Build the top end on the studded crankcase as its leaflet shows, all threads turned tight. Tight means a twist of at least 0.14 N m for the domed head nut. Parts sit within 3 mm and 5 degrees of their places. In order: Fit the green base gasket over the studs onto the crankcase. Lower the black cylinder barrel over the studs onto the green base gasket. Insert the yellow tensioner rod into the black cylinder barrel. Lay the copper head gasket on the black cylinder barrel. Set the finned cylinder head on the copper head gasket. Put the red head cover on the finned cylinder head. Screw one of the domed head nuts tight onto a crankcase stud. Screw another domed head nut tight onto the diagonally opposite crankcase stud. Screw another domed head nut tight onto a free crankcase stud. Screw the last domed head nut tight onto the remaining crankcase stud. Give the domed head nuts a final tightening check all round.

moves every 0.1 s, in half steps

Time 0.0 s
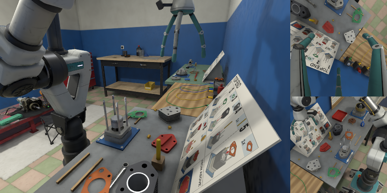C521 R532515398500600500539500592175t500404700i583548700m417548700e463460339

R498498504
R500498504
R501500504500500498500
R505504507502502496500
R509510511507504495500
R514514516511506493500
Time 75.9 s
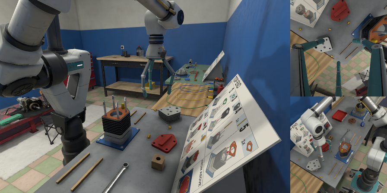C521 R511557411499600499404499529110t500439699i553530700m447531700e465462338

R568584553500554498500
R568584553500554498500
R566580550500552496500
R553564543500542498500
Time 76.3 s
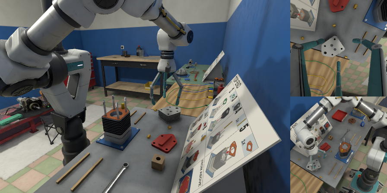C521 R523572420499600500420499559110t500439699i553530700m447531700e475470352

R536546533500530498500
R520524519500516498500
hold
hold
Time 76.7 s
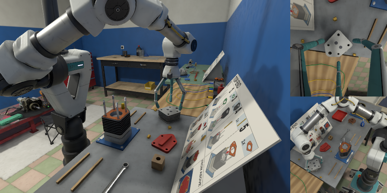C521 R529579424499600500429499570110t500439699i553530700m447531700e478475357

hold
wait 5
R498500500
hold
hold
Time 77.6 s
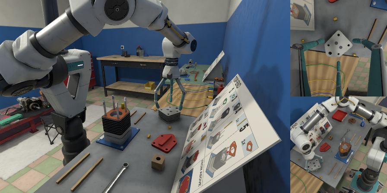C521 R529579424499600500428500570110t500439699i553530700m447531700e478475357

hold
R498518500
R498536500500502498500
R498548500e519536492
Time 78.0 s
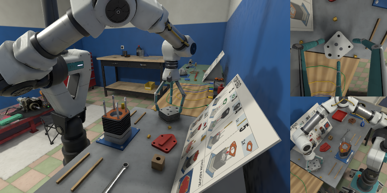C521 R529583424500600500429500570110t500439699i553530700m447531700e479476357

R500548502e521540494
R500544502e518536498
R500538502e514528502
R498524502
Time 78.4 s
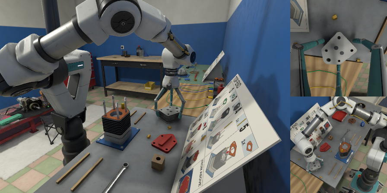C521 R529591424500600500429500570110t500439699i553530700m447531700e482482356

hold
R498502502
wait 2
Rt500506500i496498500m504498500
Rt500511500i491495500m509495500
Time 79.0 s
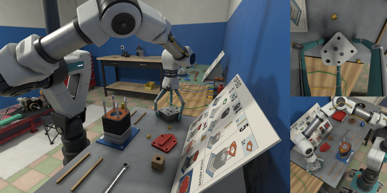C521 R529592424500600500429500570110t500439699i553530700m447531700e482482356

Rt500512500i490494500m510494500
Rt500503500i498499500m500500499
Rt500513499i483490498m519489498
Rt500534494i457475490m546474490
Rt500553485i435463475m568461475
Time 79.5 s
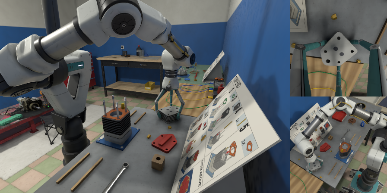C521 R529592424500600500429500570093t500449699i545525699m451528699e482482356

Rt500554485i434463474m569460474
Rt500552485m569459473
Rt500550486m569457473
Ri434465474
hold
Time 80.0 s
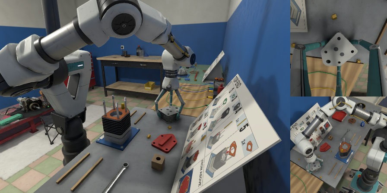C521 R529592424500600500429500570091t500451698i544525699m452529699e482483356

hold
R498484502
R498468502
R498456502
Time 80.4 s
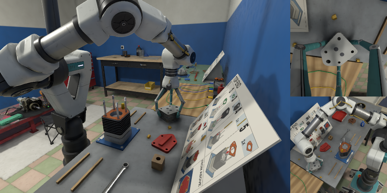C521 R529589424500600500429500570091t500451698i544525699m451529699e482482356

R496450500i434466474
R492446497498498500500
R485442492500494500500
R470432484500490500500
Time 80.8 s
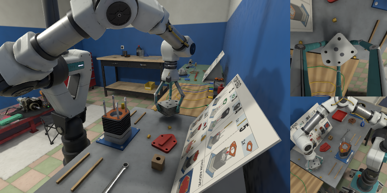C521 R528582423500600500428500569091t500452698i543526699m451529699e479477355

R455422472500484500500
R444410465500480500500
R438404462500478500500
R438402462500478500500
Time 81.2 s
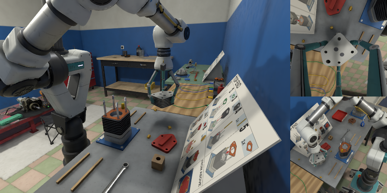C521 R517565416500600500419500559091t500452698i543526699m451528699e472468345

R438402462500478500500
R436400462500478502500i434466473m570459473
R436402462500476502500
R432406459498476500500e442464447
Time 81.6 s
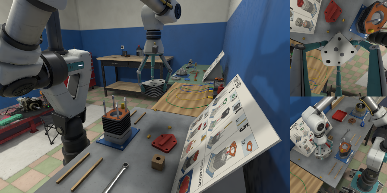C521 R506548409500600500412500547091t500452698i543526700m451528699e462460334

R429416457498476500500e438468444
R418438450500478500500m570460474e438478434
R408462444500478502500e439492424
R403482438500478502500e437500420
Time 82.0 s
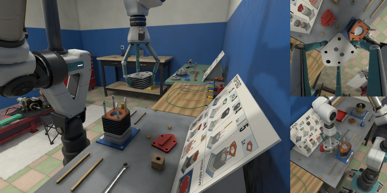C521 R493539400501600500406501535091t500452698i543526700m451529699e450455322

R401490438498478502500e439508420
R401494439500478502500e435512420
R404496442500478502500e437518424
R423502452500482502500e447518437
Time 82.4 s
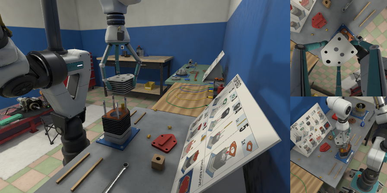C521 R473539387501600500402501520091t500452698i543527700m451529699e438457308

R446508467498486502500
R471506486
R488502499
R498496504500500500500i433467473m570460474
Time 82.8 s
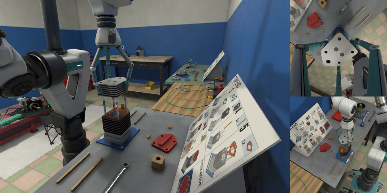C521 R468541384500600499401500516091t500452698i543527700m451529699e434458303

hold
hold
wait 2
Rt499547487i434465473m571460474
hold
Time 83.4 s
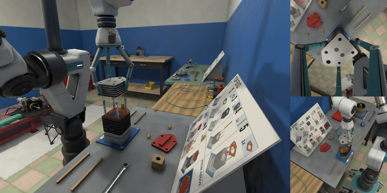C521 R468541384500600500401500516091t500453698i542528699m450530699e434458303

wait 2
R502500502500498502500
R506506501t499547488i435464473m571461474
R506514499502498502500
R504516500
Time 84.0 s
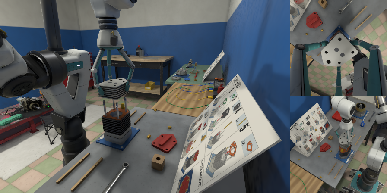C521 R469543383499600500401499515091t500453698i543528700m450530699e435460302

R498512502t499547488i435465473m572461473
R498508504
R498504504
R500504504
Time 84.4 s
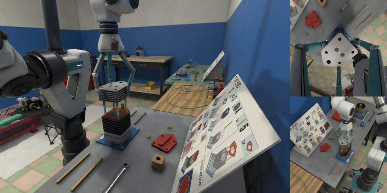C521 R469546383499600501401499514091t500453698i543528700m451531699e436461302

R500502504
R498504504
R498504504
R498506504
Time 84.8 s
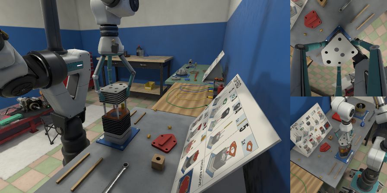C521 R469547383499600501401499514091t500453698i543528700m451531699e437461302

hold
Rt499546488i435466473
hold
hold
R500510504
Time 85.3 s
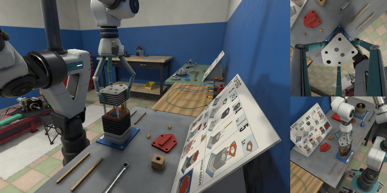C521 R469549383499600501401499515091t500453698i543528700m451531699e437462302

R500524504
R500534502
R498532502e508510501
R498526504t499545489i435467474
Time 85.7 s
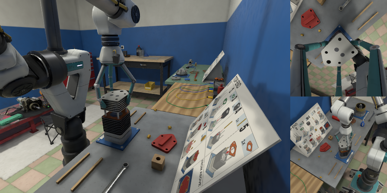C521 R469555383499600501401499514091t500453698i543528700m451531699e440463302

R498520504
R498520504500500500500
R498522502
R498520502
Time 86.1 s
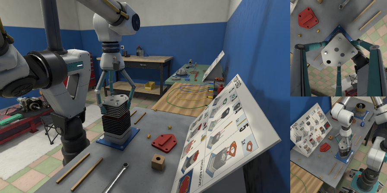C521 R469561383499600500401499514091t500453698i543528699m451531699e441464302

R500514504
R500506504
hold
hold
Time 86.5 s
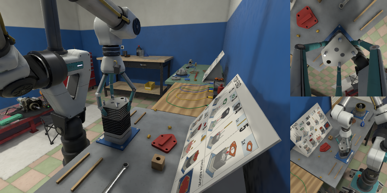C521 R469563383499600500401499514091t500453698i543528699m451531699e443465302

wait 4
R498498502t499523496i465483492m539479493
Rt500501500i500500501m500500499
R500498504t500499500i501501500m499501500
R499502506t500488502i509505501m493502501
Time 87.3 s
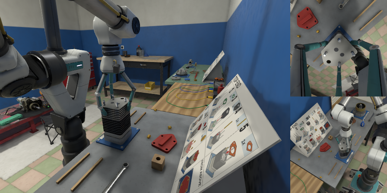C521 R469562383499600500401499515095t500451698i545528700m449532699e442465302

Rt500488501i508503500m494502501
Rm497500501
Rt500496500m500499500
Rm502498500
Rm503497500
Rm503498500
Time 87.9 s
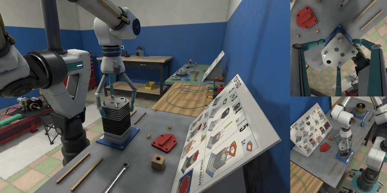C521 R469563383499600500401499514107t500441699i551530700m447531700e443466302

hold
hold
R498488502
R498472502
R500448504498500498500
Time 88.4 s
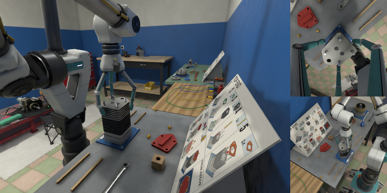C521 R469560383499600500401499514106t500441699i551530700m447530700e442465302

R500424504
R498418504e462476497
R498430502
R498454504
